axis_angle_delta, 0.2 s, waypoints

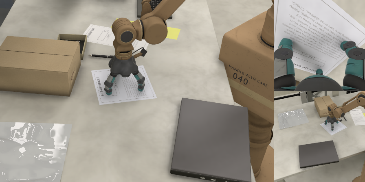R 595 -293 23, -1 0 -100, 51 86 0, 122, tips 0 -80 120, 58 33 120, -58 33 120. Camera 1387 549 910, -56 -54 -62, -72 69 4

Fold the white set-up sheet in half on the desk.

position: 0.0 0.0 -1.2; rotation: -0.41 -0.88 0.23 0.1; gripper: 12.2; index: 0.0 0.0 0.0; middle: 0.0 0.0 0.0
